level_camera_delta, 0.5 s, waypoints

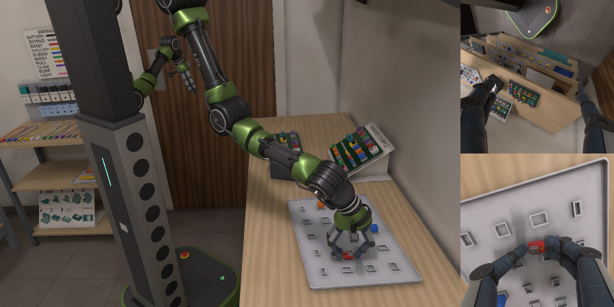R 251 653 665, -4 100 1, -98 -4 18, 31, tips 0 -25 145, 12 23 147, -12 23 147. L -221 408 1569, 36 88 -31, -6 35 93, 126, tips 0 75 145, 12 -74 147, -12 -74 147. Base. Camera 679, -4 44 90, 99 10 0

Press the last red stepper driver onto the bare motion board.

R500500500500500500476t500509499i500490499m500492499 L500500500500500500500 B500500500
